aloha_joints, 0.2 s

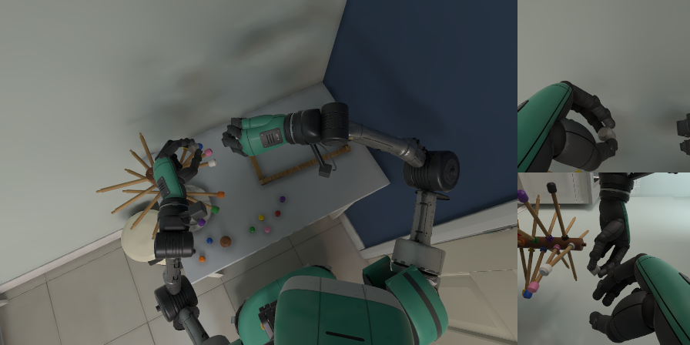R joints 120 43 -65 98 -79 58 133, 551 -27 474, 75 21 -62, -14 98 16, 14, tips 15 33 125, 24 61 125, 6 61 125, -10 40 66, -22 39 59. L joints 68 16 -14 121 27 -85 68, 577 78 446, 53 -70 -48, -84 -36 -41, 11, tips 15 -33 124, 24 -59 125, 6 -61 125, -10 -43 56, -22 -42 51. Torso joints 168. Base. Camera 251 67 1079, 31 -14 -94, -45 -89 -1
[1.194, 0.282, -0.243, 2.115, 0.470, -1.480, 1.195, 0.12, 0.015, -0.033, 0.124, 0.024, -0.059, 0.125, 0.006, -0.061, 0.125, -0.010, -0.043, 0.056, -0.022, -0.042, 0.051, 2.101, 0.750, -1.127, 1.717, -1.373, 1.013, 2.315, 0.14, 0.015, 0.033, 0.125, 0.024, 0.061, 0.125, 0.006, 0.061, 0.125, -0.010, 0.040, 0.066, -0.022, 0.039, 0.059, 0.168, 0.000, 0.000, 0.000]

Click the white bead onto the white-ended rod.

[1.193, 0.298, -0.075, 1.977, 0.678, -1.412, 1.097, 0.00, 0.015, -0.042, 0.121, 0.023, -0.056, 0.124, 0.006, -0.055, 0.123, -0.011, -0.043, 0.055, -0.022, -0.042, 0.051, 1.916, 0.836, -1.026, 1.751, -1.182, 0.899, 2.179, 0.14, 0.015, 0.033, 0.125, 0.024, 0.062, 0.125, 0.006, 0.061, 0.125, -0.010, 0.040, 0.066, -0.021, 0.039, 0.059, 0.168, 0.000, 0.000, 0.001]
